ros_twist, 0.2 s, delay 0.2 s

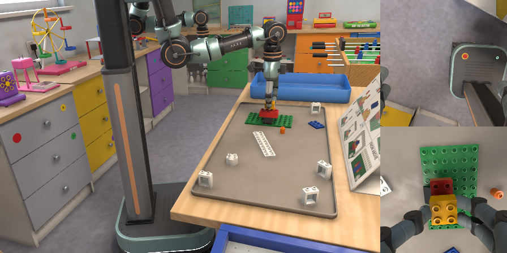R 433 -211 844, 0 0 -100, 40 92 0, 26, tips 0 -21 145, 12 21 147, -12 22 146. L 242 281 862, 0 0 -100, 0 -100 0, 126, tips 0 75 145, 12 -74 147, -12 -74 147. Base. Camera 141 -1199 1222, 1 91 -42, 100 -4 -6

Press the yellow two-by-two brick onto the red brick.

right_twist: {linear: {x: 0.000, y: 0.000, z: 0.000}, angular: {x: 0.00, y: 0.00, z: 0.00}}
right_gripper: {position: 0.011}
right_thumb: {thumb_x: 0.000, thumb_y: 0.000, thumb_z: 0.000}
right_index: {index_x: 0.000, index_y: 0.000, index_z: 0.000}
right_middle: {middle_x: 0.000, middle_y: 0.000, middle_z: 0.000}
left_twist: {linear: {x: 0.000, y: 0.000, z: 0.000}, angular: {x: 0.00, y: 0.00, z: 0.00}}
left_gripper: {position: 0.126}
left_thumb: {thumb_x: 0.000, thumb_y: 0.000, thumb_z: 0.000}
left_index: {index_x: 0.000, index_y: 0.000, index_z: 0.000}
left_middle: {middle_x: 0.000, middle_y: 0.000, middle_z: 0.000}
cmd_vel: {linear: {x: 0.000, y: 0.000}, angular: {z: 0.00}}
